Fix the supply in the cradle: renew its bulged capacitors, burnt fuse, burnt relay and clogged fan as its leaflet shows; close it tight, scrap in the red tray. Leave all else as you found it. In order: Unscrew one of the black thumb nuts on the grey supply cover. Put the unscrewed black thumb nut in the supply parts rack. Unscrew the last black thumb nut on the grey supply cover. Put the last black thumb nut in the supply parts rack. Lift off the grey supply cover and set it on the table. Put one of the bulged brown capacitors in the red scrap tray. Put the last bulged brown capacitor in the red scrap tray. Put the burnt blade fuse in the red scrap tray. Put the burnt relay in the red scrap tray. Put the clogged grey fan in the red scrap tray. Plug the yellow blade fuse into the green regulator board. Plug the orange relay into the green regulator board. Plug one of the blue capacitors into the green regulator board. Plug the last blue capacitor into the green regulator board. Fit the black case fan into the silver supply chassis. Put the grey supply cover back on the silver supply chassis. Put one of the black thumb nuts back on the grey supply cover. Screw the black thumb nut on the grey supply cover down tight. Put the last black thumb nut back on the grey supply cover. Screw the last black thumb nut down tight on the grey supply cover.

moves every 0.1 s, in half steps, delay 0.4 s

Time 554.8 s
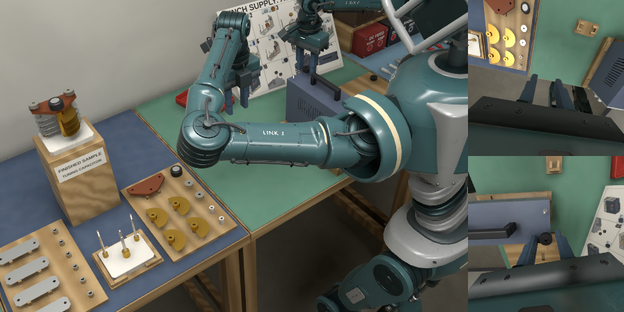C542 R540708569501600500424501565036e614661579 L490688499500600500582500557034e476650428

R500500500500438500500
R500500500500438500500
R500500500500440500500
R500500500500440500500
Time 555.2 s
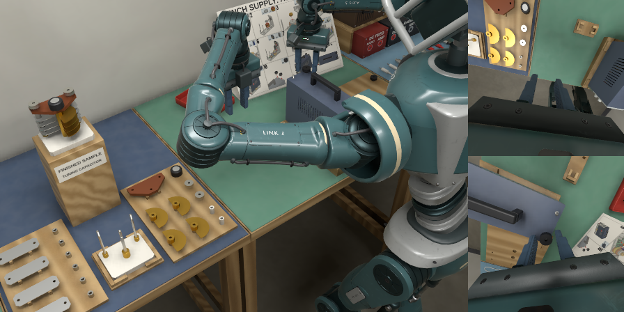C542 R540708569501600500403501524036e614662579 L490688499500600500582500557034e476650428

R500500500500440500500
R500500500500440500500
R500500500500440500500
R500500500500440500500
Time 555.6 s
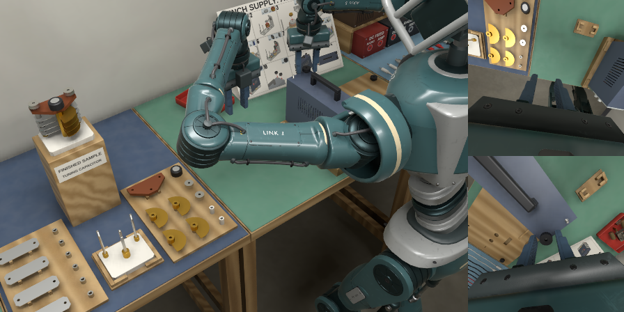C542 R540708569501600500403501478036e614662579 L490688499500600500582500557034e476650428

R500500500500438500500
R500500500500438500500
R500500500500440500500
R500500500500440500500
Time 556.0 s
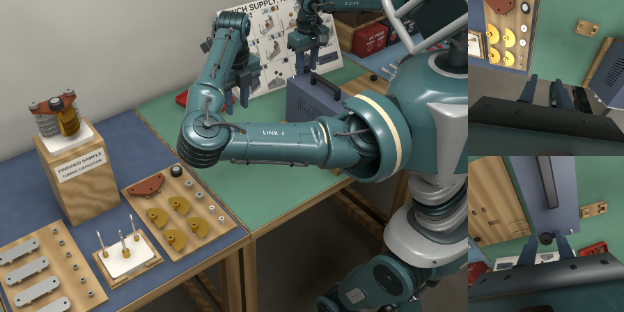C542 R540708569501600501423501437036e613662579 L490688499500600500582500557034e476650428

R500500500500440500500
R500500500500440500500
R500500500500440500500
R499500502500440500500
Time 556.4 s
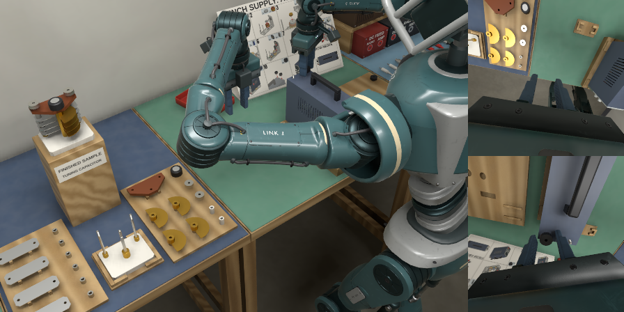C542 R540708569501600501460501408036e613662579 L490688499500600500582500557034e476650428

R499500502500440500500
R498500499500438500500
R500500500500438500500
R500500500500440500500
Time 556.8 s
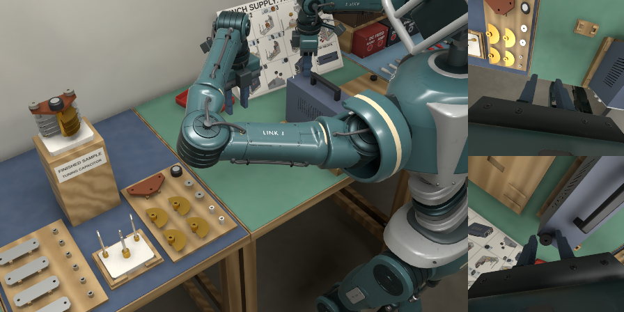C542 R540708569500600501505501400036e614663579 L490688499500600500582500557034e476650428

R500500500500440500500
R500500500500448500500
R501500503500470500500
hold
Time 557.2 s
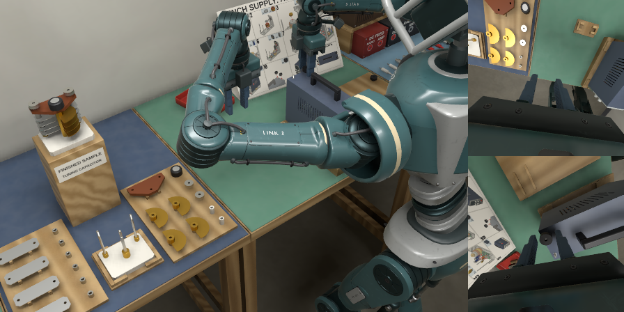C542 R540708569500600501549501413036e614663579 L490688499500600500582500557034e476650428

hold
hold
hold
hold
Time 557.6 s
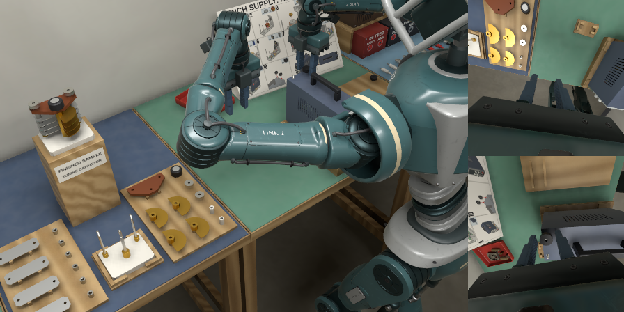C542 R540708569499600501570501428036e614663579 L490688499500600500582500557034e476650428

hold
R501500498500500500496
hold
R500500500500500500496
R500500500500500500496
hold
R500500500500500500496
